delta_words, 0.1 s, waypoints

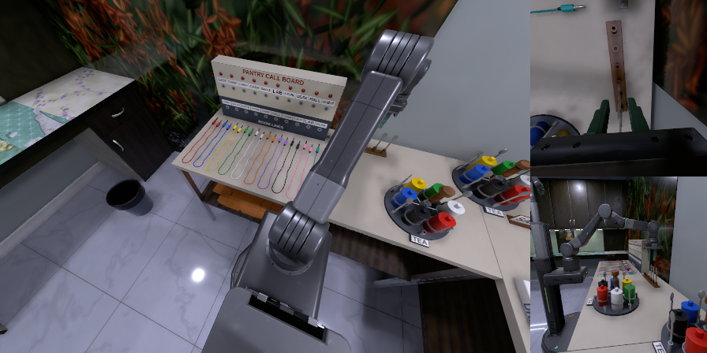R 523 522 657, 0 100 0, 35 0 94, 28. Base. Camera 699, 0 82 57, 100 0 0

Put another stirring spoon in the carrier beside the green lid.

R right 2 down 31 B500500500
